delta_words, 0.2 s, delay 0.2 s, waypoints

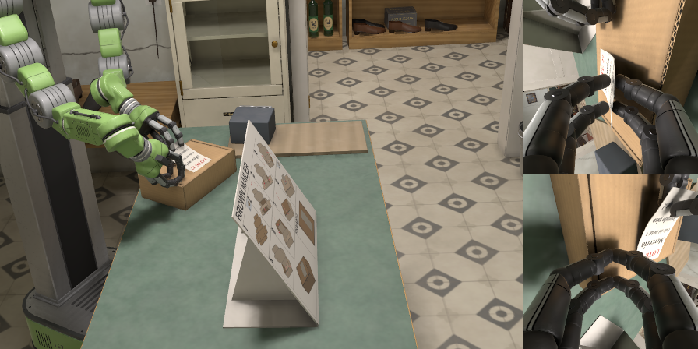R -284 865 1572, 35 77 53, 41 -64 65, 0, tips 19 -2 145, 18 7 146, -18 7 147, -18 -2 145. L -292 842 1692, 72 52 -46, -44 85 28, 2, tips 18 10 146, 18 -8 146, -18 -9 146, -18 8 148. Base. Camera 949, -3 49 87, 100 6 0

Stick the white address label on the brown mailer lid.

R down 4 away 2 tipaway 1 open 1t500522486i500464476m500462475r500531478 L right 12 down 6 near 8 tipaway 16 tipleft 25 open 36t500522500i500485501m500486501r500524497 B500500500
